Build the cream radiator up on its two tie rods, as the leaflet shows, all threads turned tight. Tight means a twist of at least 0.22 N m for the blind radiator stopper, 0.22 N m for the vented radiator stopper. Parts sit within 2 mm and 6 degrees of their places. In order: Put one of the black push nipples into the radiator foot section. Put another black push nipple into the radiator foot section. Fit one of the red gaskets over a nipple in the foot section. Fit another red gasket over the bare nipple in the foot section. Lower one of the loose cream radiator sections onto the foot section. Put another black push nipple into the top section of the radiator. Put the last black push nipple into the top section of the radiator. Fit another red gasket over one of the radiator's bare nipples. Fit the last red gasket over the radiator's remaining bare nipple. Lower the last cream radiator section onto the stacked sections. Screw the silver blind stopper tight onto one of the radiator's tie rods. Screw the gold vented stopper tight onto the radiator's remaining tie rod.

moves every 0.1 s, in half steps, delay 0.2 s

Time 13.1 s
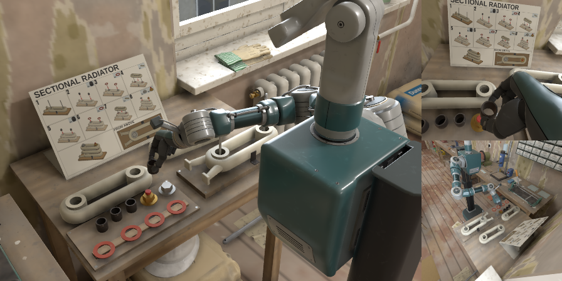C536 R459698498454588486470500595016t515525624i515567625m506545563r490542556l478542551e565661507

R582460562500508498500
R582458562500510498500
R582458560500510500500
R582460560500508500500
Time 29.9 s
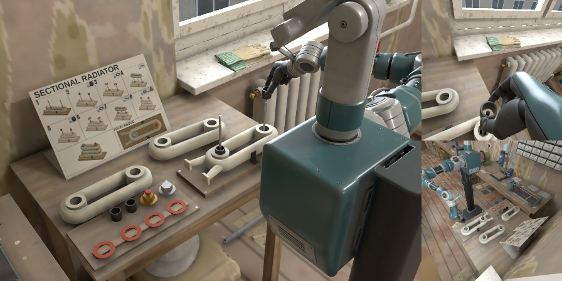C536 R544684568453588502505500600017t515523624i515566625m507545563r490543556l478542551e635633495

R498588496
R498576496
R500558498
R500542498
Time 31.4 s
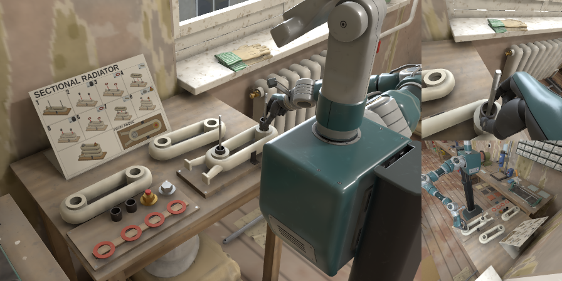C536 R544712568453588502505500600017t515523624i515566625m507545563r490543556l478542551e631642498

R500508496
R500510496
R500510496
R500510496e496498504
R500510496t500515497
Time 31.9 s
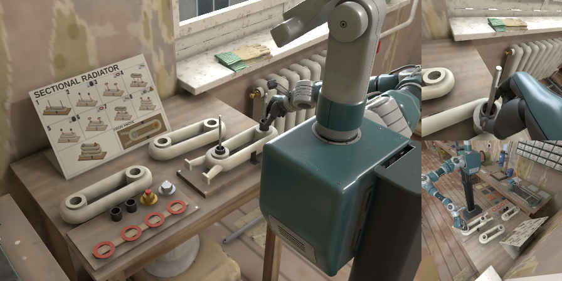C536 R544713568453588502505500600017t515523624i515566625m507545563r490543556l478542551e630642498

R498506498
R500508496
R500506496
hold
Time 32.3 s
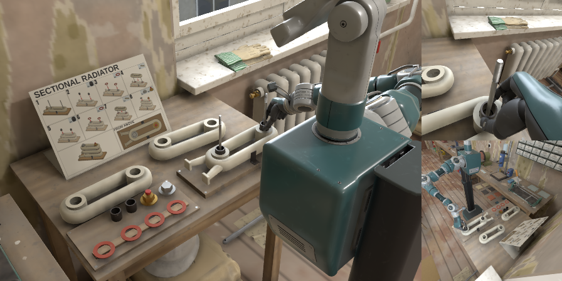C536 R544716568453588502505500600017t514523624i515566625m507545563r490543556l478542551e630642498

hold
hold
R500496498t500508498i501492498
Rt500499500i500499500
R500494498i500501500
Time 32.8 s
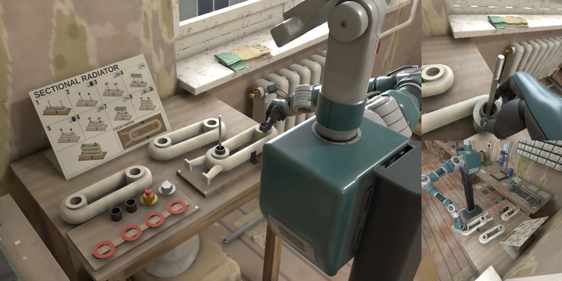C536 R544717567453588502505500600017t514523624i515566625m507545563r490543556l478542551e629643498

R498494496t500499500i500502500
R498482496t500499500i500502500
R500468496t500498500i500503500
R500444498t500493500i500509500m500499504r500498504l500499503
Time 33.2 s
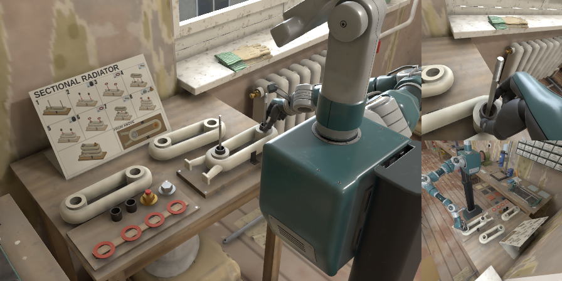C536 R544716568453588502505500600020t514521625i515568626m507545563r490543556l478542551e630642498

R500424498t501488500i500514500m500499506r500499503
R498406496t501484500i500517500m500500506r500498507l501498506
R498396494t501490500m500500506r500499504l500499503
R495392492m500500505r500500504l500500503
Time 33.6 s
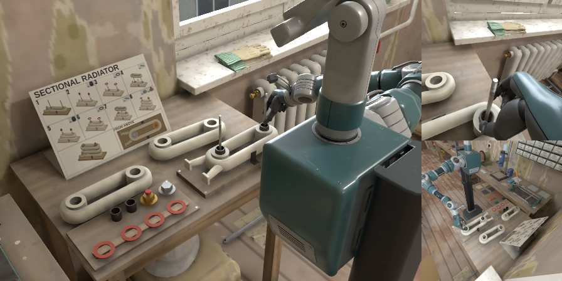C536 R544706568453588502505500600030t514515625i515577626m507544566r490542558l478541553e632638497

R485398483m500499504r500500502l500500502
R463426459500496500500r500500502
R442456436500492500500r500500502
R429482423500490498500r500500502l501500501
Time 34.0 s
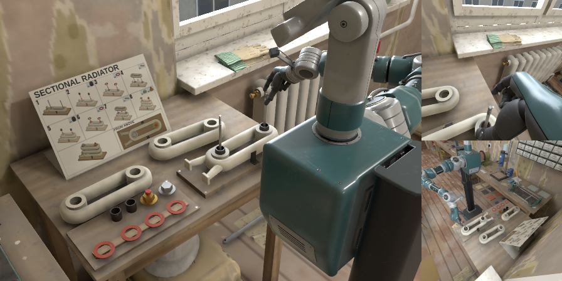C536 R543684566453588502505500600046t515505625i515588626m507544573r490541563l478540557e635633496

R426494418500490498500m500500501r500499501
R426498418500490500500r500499501e468514522
R426498418500490500500l500499501e466512524
R426498418500490500500
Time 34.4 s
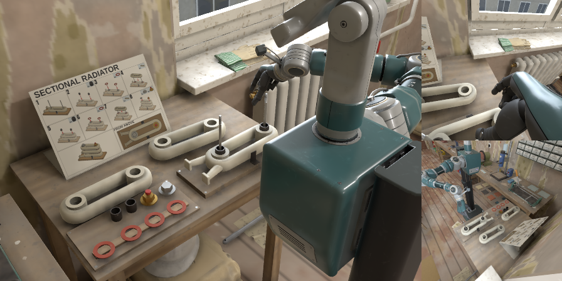C536 R529678551454589500499500600046t515505625i515588626m507543574r490541566l479540559e631635498

R426502418500490500500
R426502418500492500500
R428502419500492498500
R428510419500490498500
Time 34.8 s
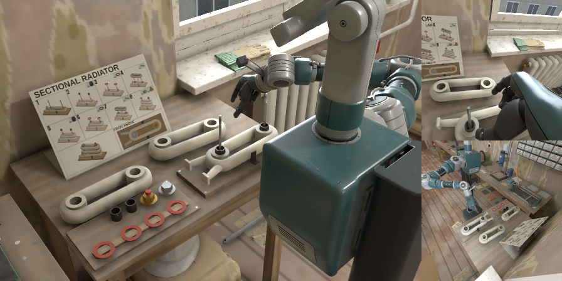C536 R514678535454589497492499600046t515505625i515588626m507543574r490540566l479539559e622639504

R428522421500488500500e430530521
R431538425498490500500
R437548429500490498500
R442564436500490498500
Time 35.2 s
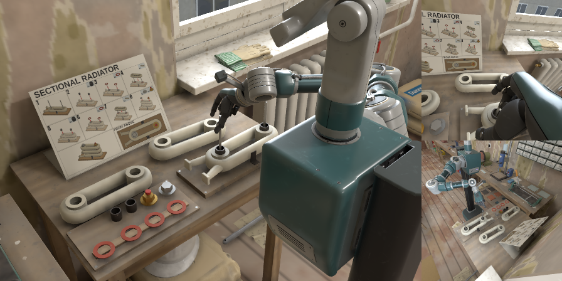C536 R499681518455589493485500599046t515505625i515588626m507543574r490540566l479539560e606647509

R448574440500490500500
R454582447500490500500
R457586451500490500500e459546485
R459588453500490500500e459544483
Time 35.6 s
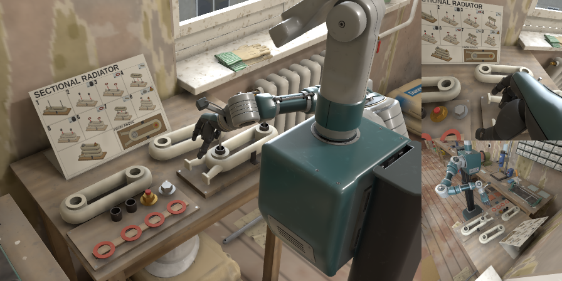C536 R487694504456589490478500597046t515505625i515588626m507543574r490540566l479539560e593657509

R459586453500490500500e461546479
R461580457500492500500e464544477
R467570461500494500500e467538480
R476552470502496500500
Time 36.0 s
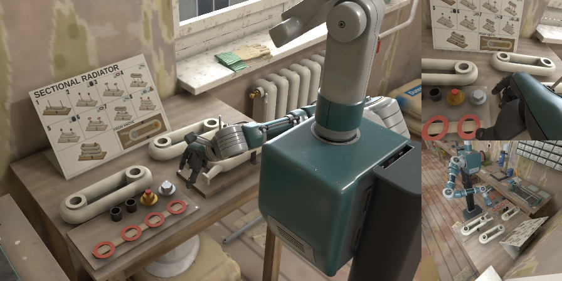C536 R478712494457590487471500596046t515505625i515588626m507543574r490540566l479539560e584667506

R483536479502496500500
R493516489500498500500
R498504496
hold
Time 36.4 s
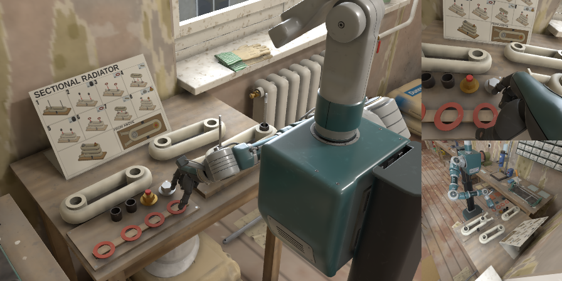C536 R472724488458590486467500594046t515505625i515588626m507543574r490540566l479539560e578674502

hold
R498502498
R498506500
R500510500
R500510500
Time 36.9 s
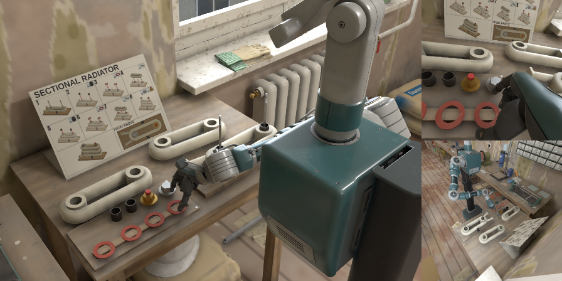C536 R472725488458590485467500594046t515505625i515588626m507543574r490540566l479539560e578674502

R500512500
R498510500
R498510500
R500510500
